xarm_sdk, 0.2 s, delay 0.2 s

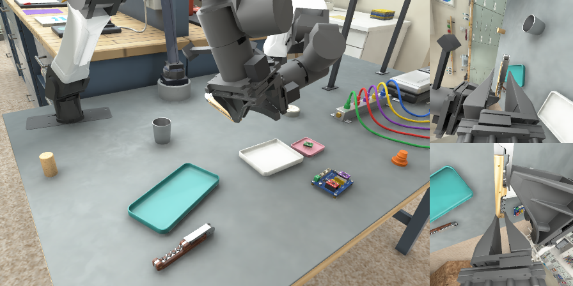R 422 -18 137, 10 40 -91, -36 87 35, 13. L 348 -11 142, -4 -93 -37, -8 37 -92, 28. Camera 849 -274 383, -76 38 -53, 42 91 5
right.set_servo_cartesian([421.6, -18.2, 136.5, 159.2, 13.3, -162.7])
right.set_gripper_position(148)
left.set_servo_cartesian([348.3, -10.7, 142.3, -111.8, -5.0, 179.7])
left.set_gripper_position(317)

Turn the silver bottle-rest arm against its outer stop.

right.set_servo_cartesian([421.5, -18.2, 136.6, 159.2, 13.3, -162.7])
right.set_gripper_position(35)
left.set_servo_cartesian([348.5, -10.2, 133.6, -111.8, -5.5, 181.5])
